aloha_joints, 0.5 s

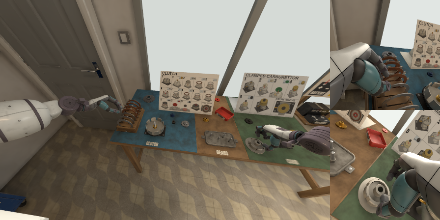R joints 67 90 -75 113 54 -31 37, 568 -524 47, 0 0 -100, 100 8 0, 25, tips 24 27 134, 25 90 135, 8 55 93. L joints 68 81 -70 105 123 -18 6, 658 371 128, 6 -71 -70, -100 -4 -4, 13, tips 21 -42 154, 30 -75 154, 6 -75 154. Torso joints 498. Base. Head 6 46. Camera 185 9 647, 69 8 -72, 11 -99 0
[1.188, 1.415, -1.229, 1.828, 2.142, -0.321, 0.098, 0.11, 0.021, -0.042, 0.154, 0.030, -0.075, 0.154, 0.006, -0.075, 0.154, 1.167, 1.574, -1.303, 1.965, 0.951, -0.540, 0.652, 0.21, 0.024, 0.027, 0.134, 0.025, 0.090, 0.135, 0.008, 0.055, 0.093, 0.498, 0.000, 0.000, 0.000, 0.109, 0.799]

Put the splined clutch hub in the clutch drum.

[1.187, 1.415, -1.228, 1.828, 2.143, -0.321, 0.097, 0.11, 0.021, -0.042, 0.154, 0.030, -0.075, 0.154, 0.006, -0.075, 0.154, 1.162, 1.571, -1.306, 1.969, 0.929, -0.539, 0.672, 0.21, 0.024, 0.027, 0.133, 0.025, 0.090, 0.135, 0.008, 0.055, 0.093, 0.498, 0.000, 0.000, 0.000, 0.107, 0.799]
